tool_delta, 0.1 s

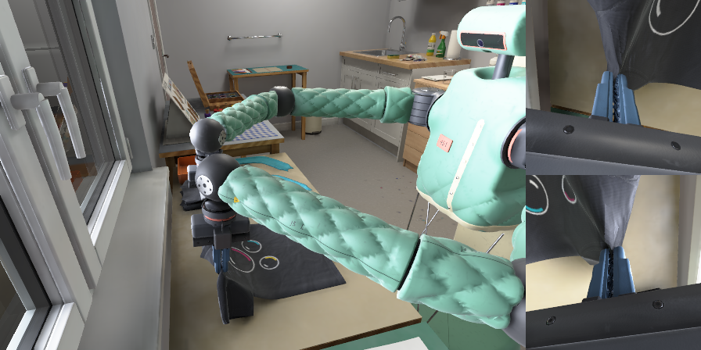R -166 469 756, -8 100 -1, -97 -8 -24, 3. L -107 468 514, -8 100 -2, 97 8 24, 4. Base. Camera 577, -2 45 89, 100 4 0

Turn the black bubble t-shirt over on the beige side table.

R499505467497500500499 L499494466503500500499 B500500500
